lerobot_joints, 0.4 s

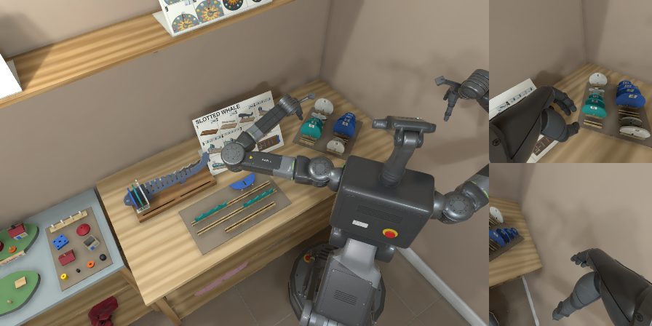R joints 116 38 -58 108 86 -115 65, 407 -156 457, 0 0 -100, 100 0 0, 96, tips 15 -12 123, 21 106 124, 4 106 125, -13 107 122, -28 104 102. L joints 115 99 -93 129 75 -69 69, 395 392 257, 20 -35 -91, -87 -49 0, 20, tips 15 -29 124, 24 -64 126, 6 -64 125, -10 -41 66, -22 -40 59. Torso joints 261. Base. Camera -738 172 1360, 56 26 -79, 37 -93 -4
{"right_j1.pos": 116.3, "right_j2.pos": 38.5, "right_j3.pos": -58.0, "right_j4.pos": 107.9, "right_j5.pos": 85.5, "right_j6.pos": -115.0, "right_j7.pos": 65.3, "right_grip.pos": 100, "right_thumb_x.pos": 15.0, "right_thumb_y.pos": -12.0, "right_thumb_z.pos": 123.1, "right_index_x.pos": 21.1, "right_index_y.pos": 105.6, "right_index_z.pos": 124.2, "right_middle_x.pos": 4.0, "right_middle_y.pos": 106.3, "right_middle_z.pos": 125.3, "right_ring_x.pos": -12.5, "right_ring_y.pos": 106.7, "right_ring_z.pos": 121.6, "right_little_x.pos": -28.1, "right_little_y.pos": 104.4, "right_little_z.pos": 102.2, "left_j1.pos": 115.0, "left_j2.pos": 99.4, "left_j3.pos": -93.5, "left_j4.pos": 128.7, "left_j5.pos": 75.4, "left_j6.pos": -68.8, "left_j7.pos": 69.4, "left_grip.pos": 21, "left_thumb_x.pos": 15.2, "left_thumb_y.pos": -29.3, "left_thumb_z.pos": 124.2, "left_index_x.pos": 23.6, "left_index_y.pos": -64.2, "left_index_z.pos": 125.6, "left_middle_x.pos": 6.2, "left_middle_y.pos": -64.2, "left_middle_z.pos": 125.2, "left_ring_x.pos": -9.9, "left_ring_y.pos": -40.7, "left_ring_z.pos": 66.2, "left_little_x.pos": -21.5, "left_little_y.pos": -39.6, "left_little_z.pos": 59.1, "t1.pos": 261.2, "forward.pos": 0.0, "left.pos": 0.0, "turn_left.pos": 0.0}

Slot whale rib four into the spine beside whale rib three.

{"right_j1.pos": 116.3, "right_j2.pos": 38.5, "right_j3.pos": -58.0, "right_j4.pos": 107.8, "right_j5.pos": 85.5, "right_j6.pos": -115.0, "right_j7.pos": 65.3, "right_grip.pos": 100, "right_thumb_x.pos": 14.9, "right_thumb_y.pos": -12.0, "right_thumb_z.pos": 123.1, "right_index_x.pos": 21.1, "right_index_y.pos": 105.6, "right_index_z.pos": 124.2, "right_middle_x.pos": 3.9, "right_middle_y.pos": 106.3, "right_middle_z.pos": 125.3, "right_ring_x.pos": -12.6, "right_ring_y.pos": 106.7, "right_ring_z.pos": 121.6, "right_little_x.pos": -28.2, "right_little_y.pos": 104.3, "right_little_z.pos": 102.2, "left_j1.pos": 109.4, "left_j2.pos": 77.2, "left_j3.pos": -94.8, "left_j4.pos": 114.4, "left_j5.pos": 80.4, "left_j6.pos": -57.7, "left_j7.pos": 61.1, "left_grip.pos": 21, "left_thumb_x.pos": 15.2, "left_thumb_y.pos": -28.6, "left_thumb_z.pos": 124.5, "left_index_x.pos": 23.7, "left_index_y.pos": -64.2, "left_index_z.pos": 125.6, "left_middle_x.pos": 6.2, "left_middle_y.pos": -64.5, "left_middle_z.pos": 125.4, "left_ring_x.pos": -9.9, "left_ring_y.pos": -40.8, "left_ring_z.pos": 66.4, "left_little_x.pos": -21.3, "left_little_y.pos": -39.5, "left_little_z.pos": 58.5, "t1.pos": 261.2, "forward.pos": 0.0, "left.pos": -0.1, "turn_left.pos": 0.0}
